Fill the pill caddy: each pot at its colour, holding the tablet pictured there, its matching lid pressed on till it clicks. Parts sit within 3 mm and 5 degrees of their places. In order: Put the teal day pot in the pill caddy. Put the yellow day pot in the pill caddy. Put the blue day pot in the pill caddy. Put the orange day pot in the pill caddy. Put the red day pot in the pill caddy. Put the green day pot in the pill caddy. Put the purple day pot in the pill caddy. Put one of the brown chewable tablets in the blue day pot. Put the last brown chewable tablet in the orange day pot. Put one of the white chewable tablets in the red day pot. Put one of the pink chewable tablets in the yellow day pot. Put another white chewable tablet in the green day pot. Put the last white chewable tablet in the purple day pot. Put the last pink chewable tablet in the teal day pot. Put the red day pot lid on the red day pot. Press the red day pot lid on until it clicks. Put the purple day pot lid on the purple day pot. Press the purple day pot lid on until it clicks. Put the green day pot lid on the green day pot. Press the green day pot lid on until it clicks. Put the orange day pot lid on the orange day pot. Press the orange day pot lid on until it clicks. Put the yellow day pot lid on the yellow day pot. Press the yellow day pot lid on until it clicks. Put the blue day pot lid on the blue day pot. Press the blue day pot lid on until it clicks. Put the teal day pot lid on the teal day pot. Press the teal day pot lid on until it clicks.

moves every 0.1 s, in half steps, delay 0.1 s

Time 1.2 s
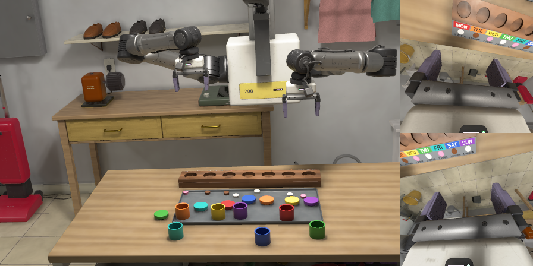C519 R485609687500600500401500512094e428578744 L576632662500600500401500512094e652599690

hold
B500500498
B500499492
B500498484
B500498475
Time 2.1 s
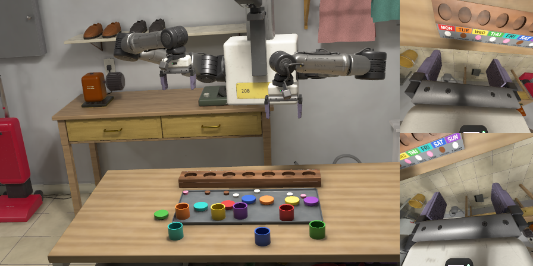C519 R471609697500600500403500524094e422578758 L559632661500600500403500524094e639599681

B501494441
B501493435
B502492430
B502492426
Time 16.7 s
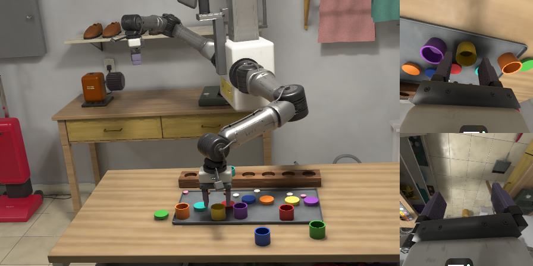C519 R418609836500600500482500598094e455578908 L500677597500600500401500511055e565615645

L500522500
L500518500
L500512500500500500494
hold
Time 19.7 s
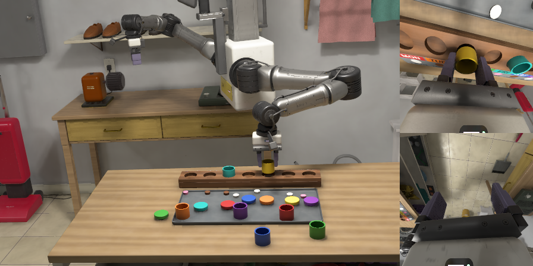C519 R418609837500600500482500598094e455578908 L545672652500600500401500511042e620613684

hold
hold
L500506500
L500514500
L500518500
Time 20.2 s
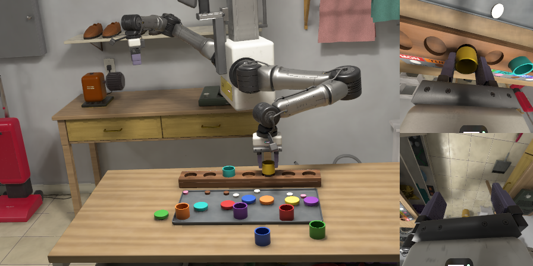C519 R418609836500600500482500598094e455578908 L546673653500600500401500511042e620613684

L500518500
L500514500
L498510500500500500510
L500506500500500500506
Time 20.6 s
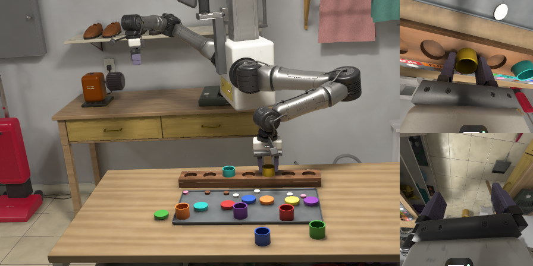C519 R418609837500600500482500598094e455578908 L546677653500600500401500511042e619613683

hold
hold
L500500500
hold
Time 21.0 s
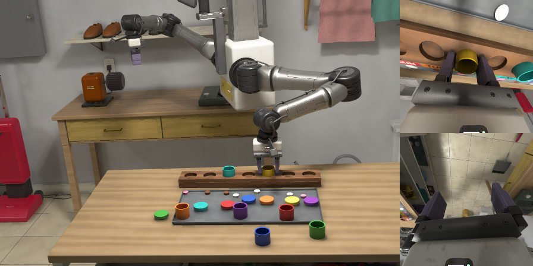C519 R418609836500600500482500598094e455578908 L546677653500600500401500511051e619614683

hold
hold
hold
hold
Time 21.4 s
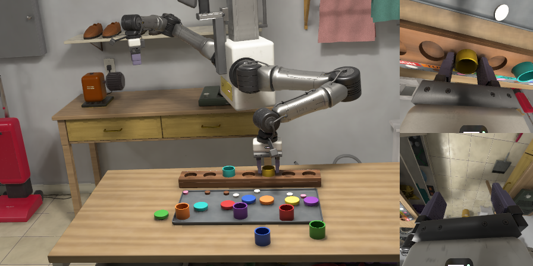C519 R418609836500600500482500598094e455578908 L545677653500600500401500511048e619614683

hold
L500490500
L500480498
L497474488498500500500e502496500
L495474473496500500506e497504494
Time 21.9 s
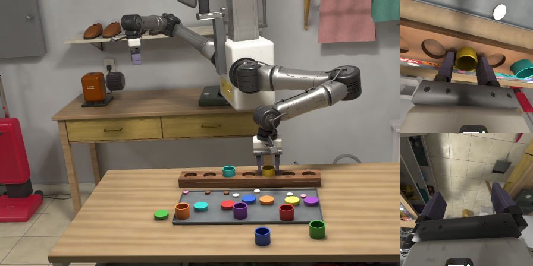C519 R418609837500600500482500598094e455578908 L546675652500600500401500511048e619613683

L490480447496500502500
L487488422494502501500
L483494401494500501500e465504454
L482498393494500501500e458510449
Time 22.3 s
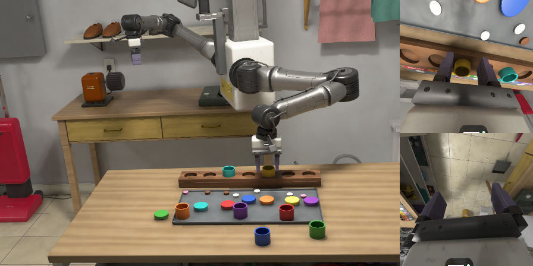C519 R418609836500600500482500598094e455578908 L543671639500600496401500512054e616613679

L481500389494500499500e456506449
L481500389492500499500e452504448
L481500389492500501500e448504448
L481502387492500501500e441506451
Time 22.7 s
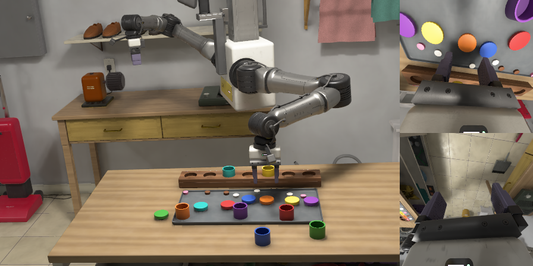C519 R418609836500600500482500598094e455578908 L539671615499600492401500512054e606614668

L483502387492500501500e439506451
L481500389492500501500e437506454
L481500389492500499500e425506451
L481502387492500499500e419502452
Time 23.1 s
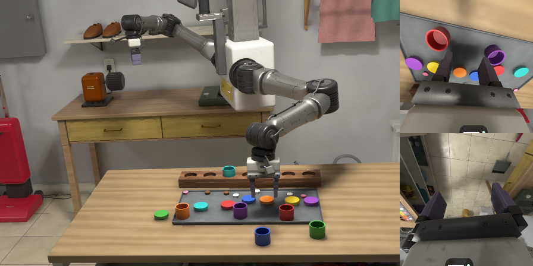C519 R418609836500600500482500598094e455579908 L535671591498599488401500512054e593616657

L483504387492500501500e413500456
L484506391492500501500e402504456
L485512406
L485518424494500499500
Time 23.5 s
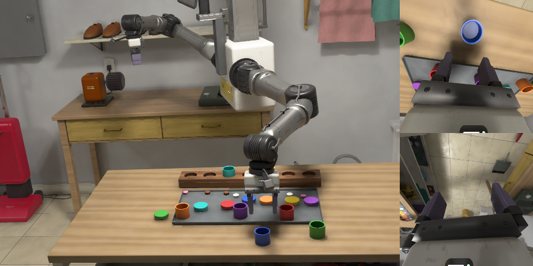C519 R418609836500600500482500598094e455578908 L531672568498599483401500512054e574616647

L492520451492500499500
L499520476
L503514490496500500500
hold
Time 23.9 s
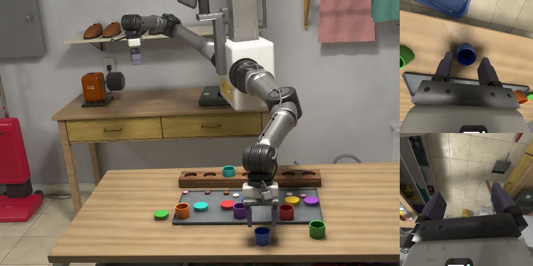C519 R418609837500600500482500598094e455578908 L529676559498598480401500512054e559617643

hold
hold
L502510500
L502520500500500500494
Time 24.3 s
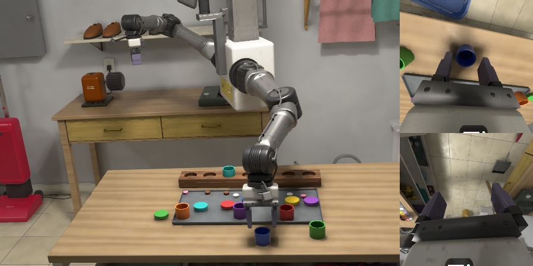C519 R418609836500600500482500598094e455578908 L529676558498598479401500512054e559617643

L500526500
L498526500
L498520500
L500512500500500500494
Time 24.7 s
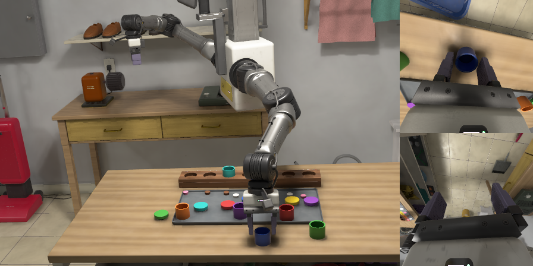C519 R418609837500600500482500598094e455578908 L529682558498598479401500512048e557618643

L500506500500500500495
hold
hold
L502500500500500500494
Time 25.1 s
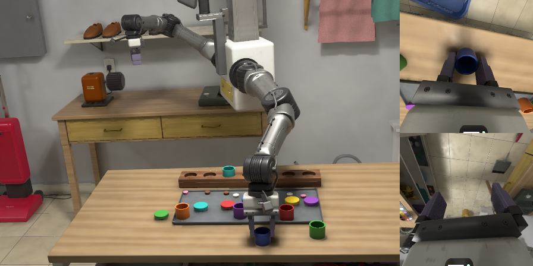C519 R418609836500600500482500598094e455578908 L529683558498598479401500512043e556618643

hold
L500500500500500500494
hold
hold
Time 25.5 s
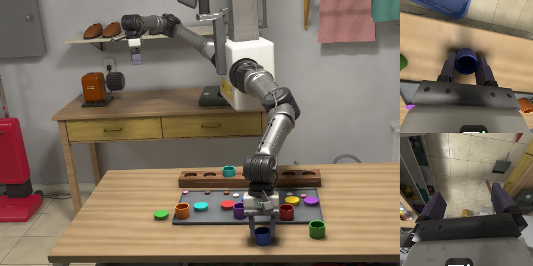C519 R418609836500600500482500598094e455578908 L529683558498598479401500512042e556618643

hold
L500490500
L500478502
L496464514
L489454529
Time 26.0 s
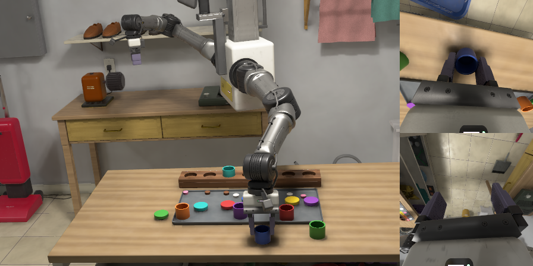C519 R418609837500600500482500598094e455578908 L529681559498598479401500512042e558617643

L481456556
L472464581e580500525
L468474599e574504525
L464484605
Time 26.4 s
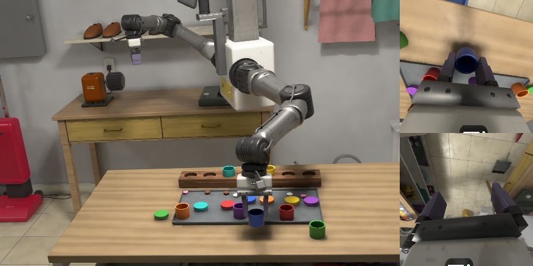C519 R418609836500600500482500598094e455578908 L525671570498598479401501512043e572616647

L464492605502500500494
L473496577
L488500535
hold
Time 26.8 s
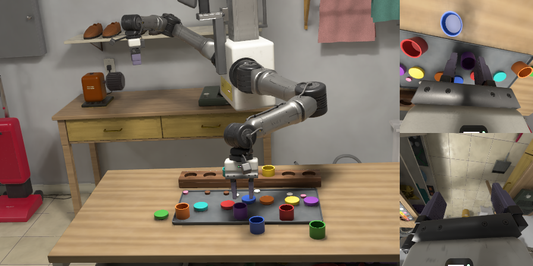C519 R418609837500600500482500598094e455578908 L519669590498598478401501512034e583616651

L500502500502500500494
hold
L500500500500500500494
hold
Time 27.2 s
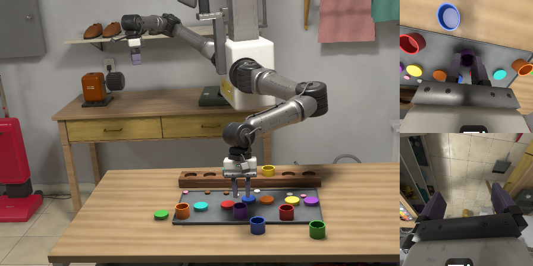C519 R418609836500600500482500598094e455578908 L518669591498598479401500512025e583616651

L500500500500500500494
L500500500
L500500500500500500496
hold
